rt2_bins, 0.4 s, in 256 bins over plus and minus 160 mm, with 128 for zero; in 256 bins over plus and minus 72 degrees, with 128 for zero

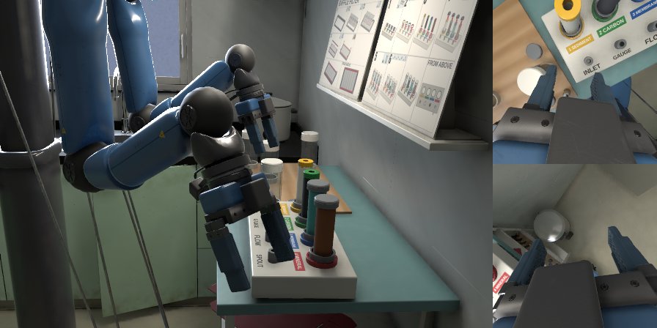R 376 -485 178, 34 -32 -88, -68 -73 0, 94. L 442 64 209, 31 -18 -94, -65 -76 -7, 53. Base. Camera 310 -1028 486, 7 96 -28, 100 -7 2

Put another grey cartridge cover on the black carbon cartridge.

0 128 128 128 128 128 128 0 100 198 114 131 130 126 111 128 128 128
